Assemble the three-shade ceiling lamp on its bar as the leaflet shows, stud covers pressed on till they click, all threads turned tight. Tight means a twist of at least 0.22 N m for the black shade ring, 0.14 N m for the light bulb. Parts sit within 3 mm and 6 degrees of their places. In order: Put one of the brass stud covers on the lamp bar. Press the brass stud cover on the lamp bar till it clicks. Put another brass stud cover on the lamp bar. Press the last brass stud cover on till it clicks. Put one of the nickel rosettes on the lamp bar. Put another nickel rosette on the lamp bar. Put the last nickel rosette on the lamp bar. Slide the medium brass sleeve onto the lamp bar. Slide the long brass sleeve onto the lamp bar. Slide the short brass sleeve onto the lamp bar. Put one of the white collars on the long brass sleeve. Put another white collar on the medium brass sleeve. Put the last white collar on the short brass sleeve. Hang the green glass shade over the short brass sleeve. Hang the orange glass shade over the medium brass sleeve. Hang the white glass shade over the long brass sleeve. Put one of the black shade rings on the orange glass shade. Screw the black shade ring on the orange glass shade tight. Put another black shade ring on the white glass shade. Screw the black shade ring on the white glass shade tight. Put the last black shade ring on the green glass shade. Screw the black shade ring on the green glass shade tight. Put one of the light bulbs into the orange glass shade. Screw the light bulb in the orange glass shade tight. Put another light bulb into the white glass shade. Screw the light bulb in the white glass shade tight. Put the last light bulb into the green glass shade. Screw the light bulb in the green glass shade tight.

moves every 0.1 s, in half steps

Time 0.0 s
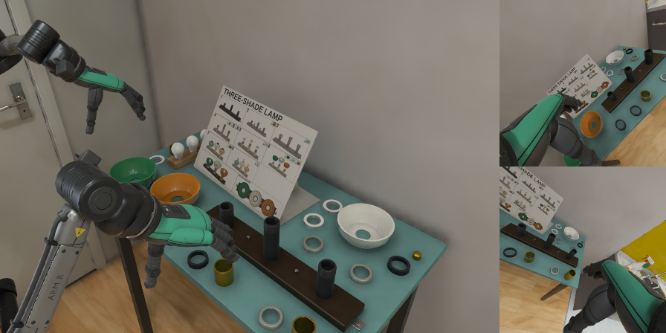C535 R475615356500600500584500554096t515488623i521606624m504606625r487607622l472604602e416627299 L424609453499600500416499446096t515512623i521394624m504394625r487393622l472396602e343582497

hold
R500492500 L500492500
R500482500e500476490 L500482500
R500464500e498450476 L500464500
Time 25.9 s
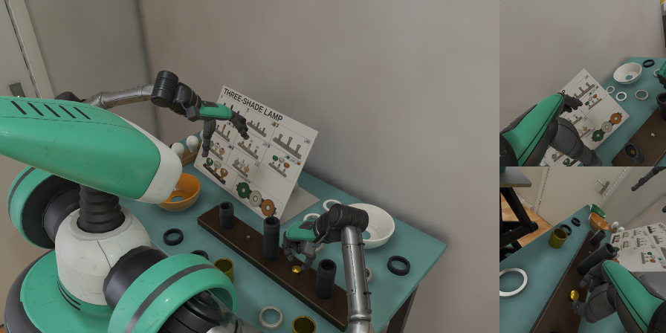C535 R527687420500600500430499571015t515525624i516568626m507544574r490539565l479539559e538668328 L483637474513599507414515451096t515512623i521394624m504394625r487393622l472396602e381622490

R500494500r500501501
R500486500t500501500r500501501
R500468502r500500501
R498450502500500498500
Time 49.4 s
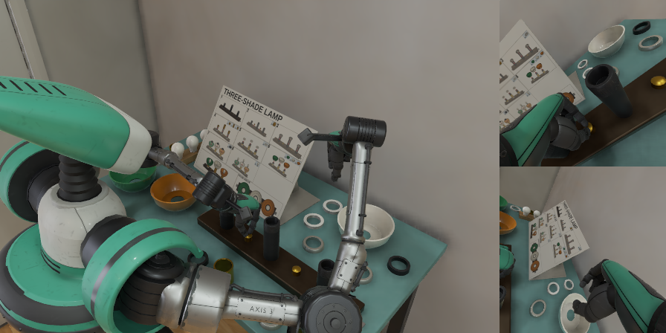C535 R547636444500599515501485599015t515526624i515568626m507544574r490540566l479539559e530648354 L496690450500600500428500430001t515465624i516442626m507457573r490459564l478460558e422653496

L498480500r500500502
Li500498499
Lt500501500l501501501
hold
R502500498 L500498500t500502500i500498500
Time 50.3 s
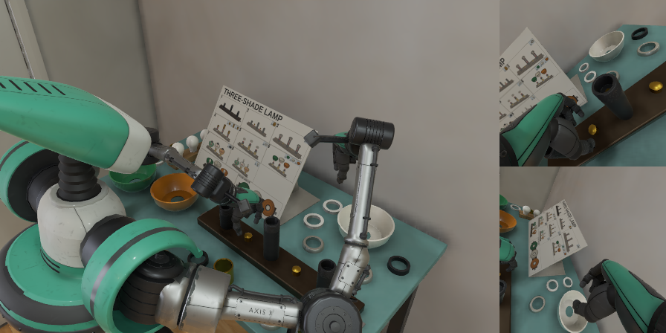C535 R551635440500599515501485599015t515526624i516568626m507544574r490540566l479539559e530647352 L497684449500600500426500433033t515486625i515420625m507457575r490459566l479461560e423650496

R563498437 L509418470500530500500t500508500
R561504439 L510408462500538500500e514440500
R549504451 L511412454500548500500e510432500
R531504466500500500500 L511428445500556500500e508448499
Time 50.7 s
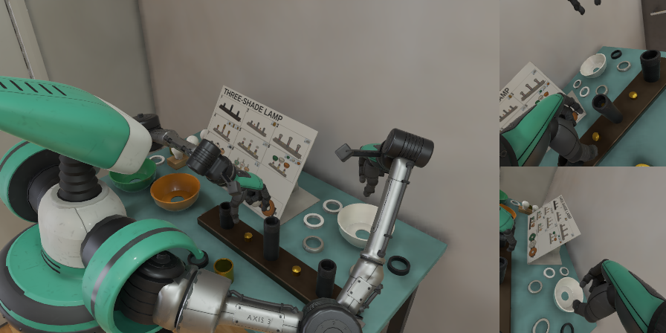C535 R563636428500599515501485599015t515526624i515568626m507544574r490540566l479539559e529646346 L499666442500600500411500454045t515494625i515413625m507457575r490459566l479461560e426639497

R514504486 L512456439500564500500
L516480437500568500500
L515506435500572500500
R500500500 L517524430498572500500
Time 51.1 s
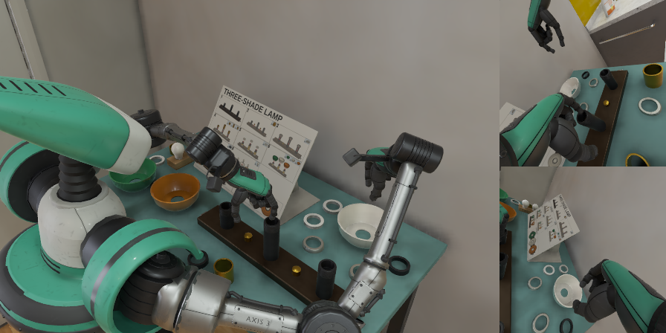C535 R565636426500599515501485599015t515526624i516568626m507544574r490540566l479539559e529646345 L501661429500600501400500499045t515494625i515413625m507457575r490459566l479461560e429637495

L515540431498574500500
L517550430498574500500
L517556430500572500500
L517556430500572500500
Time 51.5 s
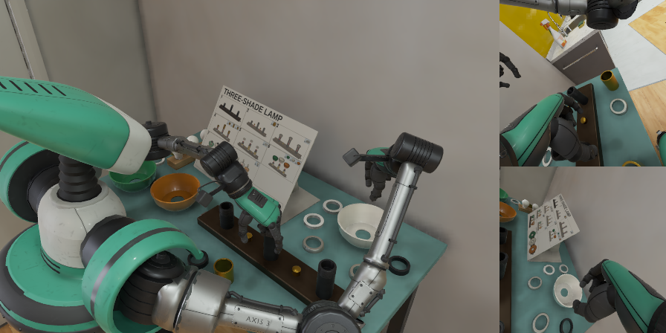C535 R565636426500599515501485599015t515526624i516568626m507544574r490540566l479539559e529646345 L504668416500600501410499543045t515494625i515413625m507457575r490459566l479461560e433644490

L515556431498572500500
L515558431498574500500e533516456
L513558433498570500500e537490455
L514558439500564500500e537476455
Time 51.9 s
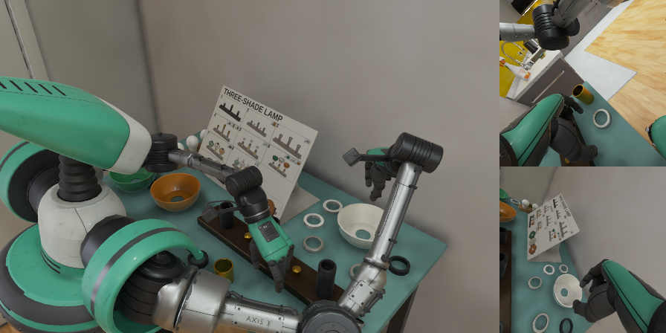C535 R565636426500599515501485599015t515526624i516568626m507544574r490540566l479539559e529646345 L508681401500600501447499585045t515494625i515413625m507457575r490459566l479461560e439647481

L512554449498552500500e531486456
L508548464498538498500e522506462
L505538479498522498500e512516474
L501528492500512500500
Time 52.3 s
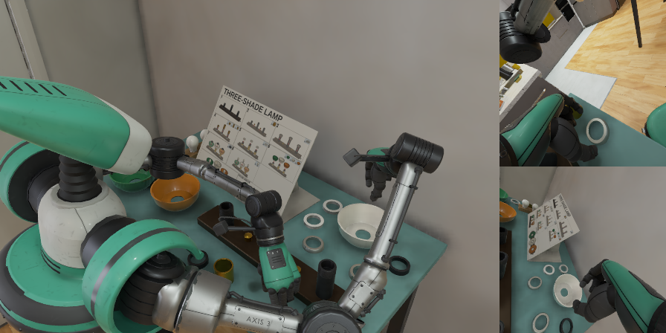C535 R565636426500599515501485599015t515526624i516568626m507544574r490540566l479539559e529646345 L510689393500600500472500596045t515494625i515413625m507457575r490459566l479461560e444646473

L500514498
hold
hold
hold
L498508500
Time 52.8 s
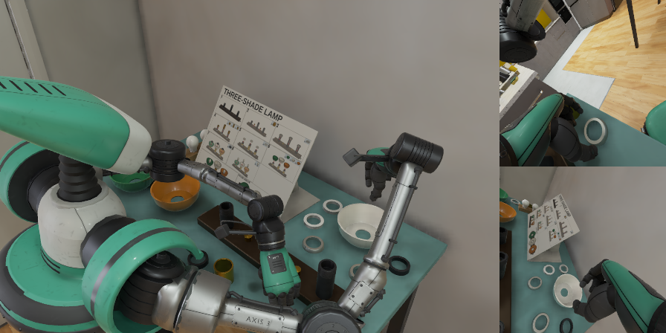C535 R565636426500599515501485599015t515526624i516568626m507544574r490540566l479539559e529646345 L510692392500600500475500597045t515494625i515413625m507457575r490459566l479461560e445647472

L498518500
L498528502
L498534502
L498534502
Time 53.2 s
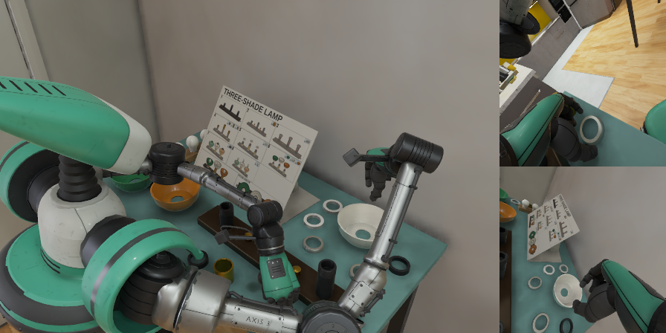C535 R565636426500599515501485599015t515526624i516568626m507544574r490540566l479539559e529646345 L509697393500600500475500597045t515494625i515413625m507457575r490459566l479461560e444650472

L498530500
L500522500
L500516500
hold
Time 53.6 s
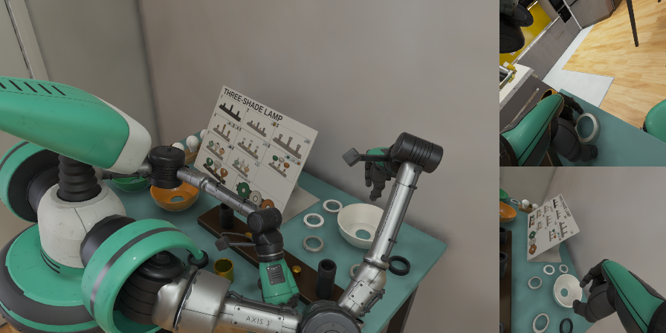C535 R565636426500599515501485599015t515526624i515568626m507544574r490540566l479539559e529646345 L509701392500600499475501597045t515494625i515414625m507457575r490459566l479461560e444652472

Li499499500
L500510500i499498500
hold
Lt501498500i500503500
L500506500500498500500t500496500i500505500
L500504500
Li500506500
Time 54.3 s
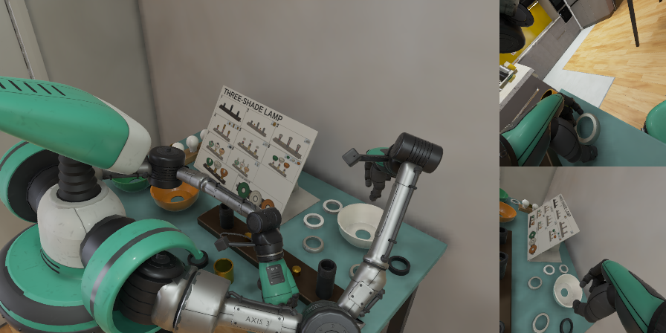C535 R565636426500599515501485599015t515526624i516568626m507544574r490540566l479539559e529646345 L509701392500600499474501597043t514494624i515416625m507457575r490459566l479461560e443653472

L500504502500500500500t501495500i500505500
Li500506500
hold
Lt500495500i500505500
Li500505500
Lt500499500i500501500
Lt500495500i501505500m500500498r500500498l500500498
Lm500500497r500500497l500500497
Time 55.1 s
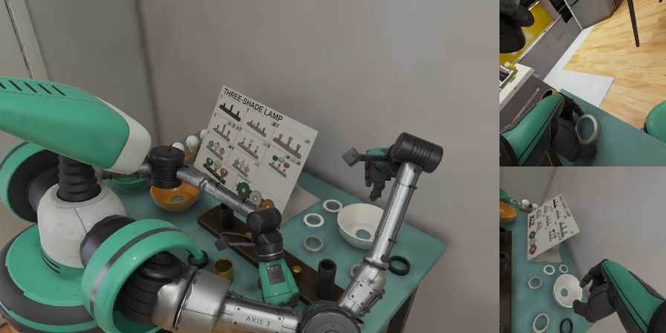C535 R565636426500599515501485599015t515526624i515568626m507544574r490540566l479539559e529646345 L509701392500600499474501597039t515492624i514420625m507456574r490459566l479461560e443653472

Lt500494500i501506500m500500497
Lm500500497r500500497l500500497
L498502500
L498500500m500500497r500500497l500499498
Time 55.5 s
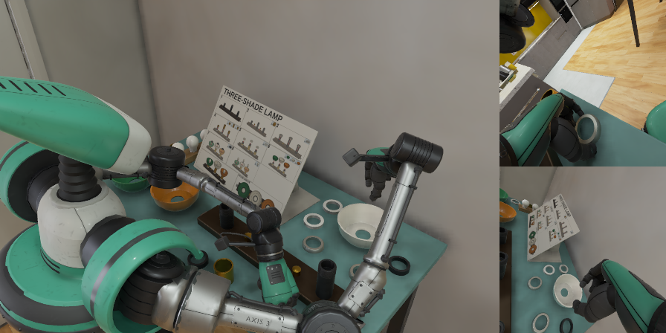C535 R565636426500599515501485599015t515526624i516568626m507544574r490540566l479539559e529646345 L509701392500600499474501597038t515491624i515421625m507456570r490460562l479461556e443653473

L500496500
L500492500
L500488500
L498486500
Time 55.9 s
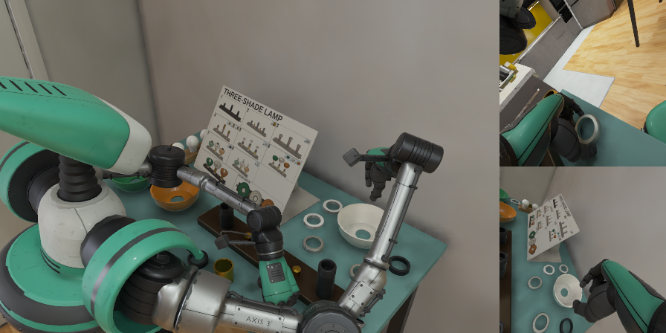C535 R565636426500599515501485599015t515526624i515568626m507544574r490540566l479539559e529646345 L509700392500600499474501597038t515491624i515421626m507456568r490459560l479460555e443652473

L498486500
L500488500
L500492500
hold
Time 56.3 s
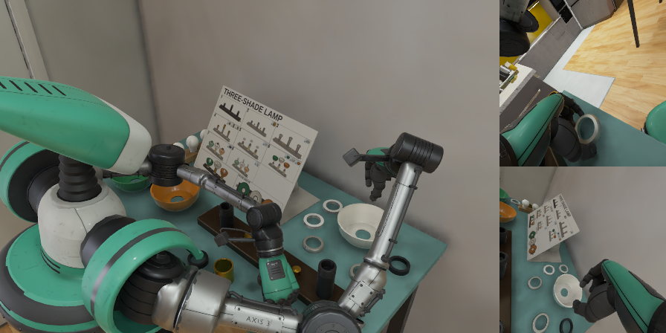C535 R565636426500599515501485599015t515526624i516568626m507544574r490540566l479539559e529646345 L509698392500600499474501597038t515491624i515421626m507456568r490459560l479460555e444651473

Lt501494500m500500499r500499499l500499499
hold
L500498500
L500490502500498500500
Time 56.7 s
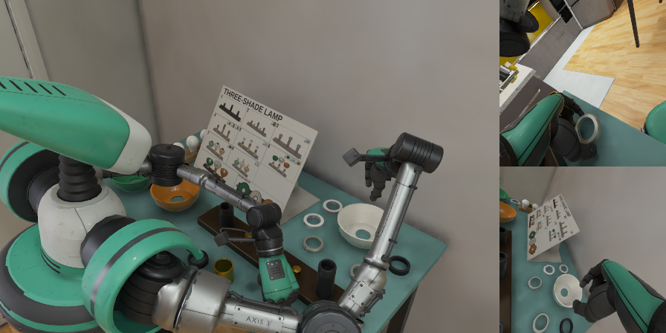C535 R565636426500599515501485599015t515526624i515568626m507544574r490540566l479539559e529646345 L509698393500600499474501597038t515491624i515421626m507456567r490459559l478459554e444651473

L501482506500494500500e498484511
L501468516500486500500
L498458527500478500500
L500442536500468500500
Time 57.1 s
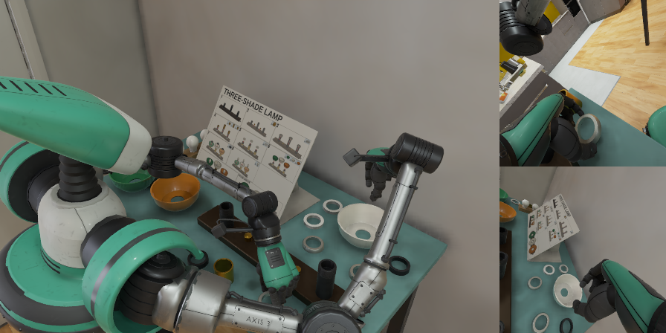C535 R565636426500599515501485599015t515526624i516568626m507544574r490540566l479539559e529646345 L509691396500600499463501593038t515491624i515421626m507456567r490459559l478459554e442647477

L502432546500460500500e477444546
L503420556500450500500e470428552
L503414566500442500500e465424548
L502414571500436500500
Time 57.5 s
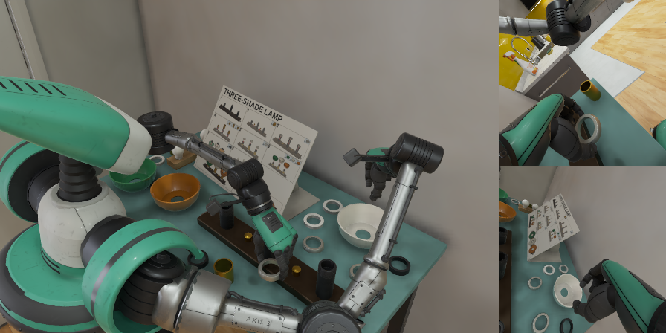C535 R565636426500599515501485599015t515526624i515568626m507544574r490540566l479539559e529646345 L510675408501600499432501574038t515491624i515421626m507456567r490459559l478459554e437635486

L500420573500434500500
L502434573500434502500
L502446575500434502500
L503460568500438502500
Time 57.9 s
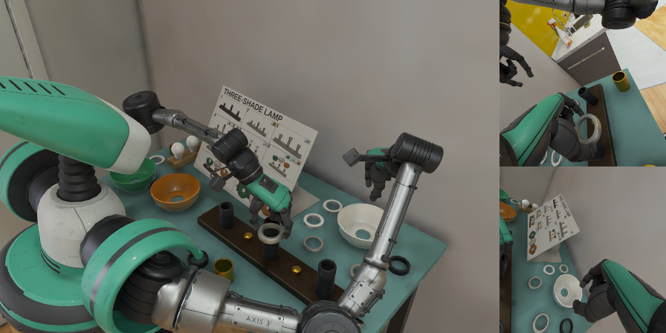C535 R565636426500599515501485599015t515526624i516568626m507544574r490540566l479539559e529646345 L511662424500600500406501535038t515491624i515421626m507456567r490459559l478459554e429623493

L502472562500446500500e477460510
L502484550500456500500e483472507
L501494540502464500500e488480504
L501500528502474502500
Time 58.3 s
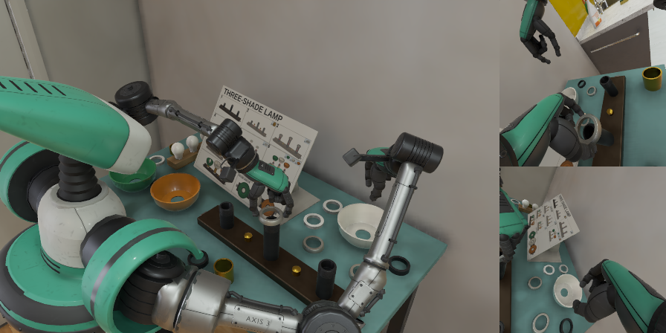C535 R565636426500599515501485599015t515526624i515568626m507544574r490540566l479539559e529646345 L511659433500600500400500506038t515491624i515421626m507456567r490459559l478459554e425617495

L501502518500484502500
L501500508500492500500
hold
hold
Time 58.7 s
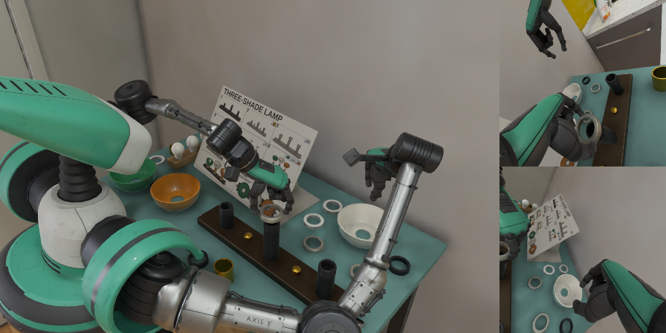C535 R565636426500599515501485599015t515526624i516568626m507544574r490540566l479539559e529646345 L511660435500600500400500501038t515491624i515421626m507456567r490459559l478459554e425617495

hold
L500510500
L502518502
L502528502
L502528500
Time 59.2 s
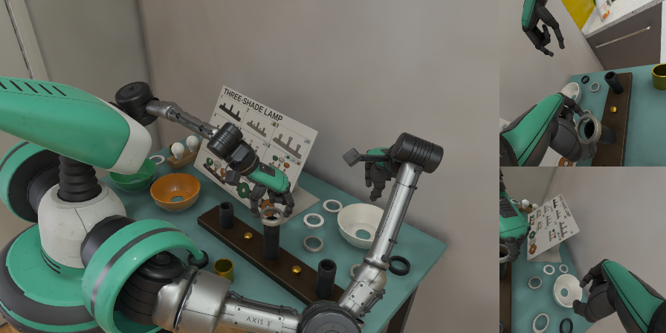C535 R565636426500599515501485599015t515526624i516568626m507544574r490540566l479539559e529646345 L512663435500600500400500501038t515491624i515421626m507456567r490459559l478459554e425618495

L500528500
L500524500496500501500
L498520502486500500500
L499514504476500500500
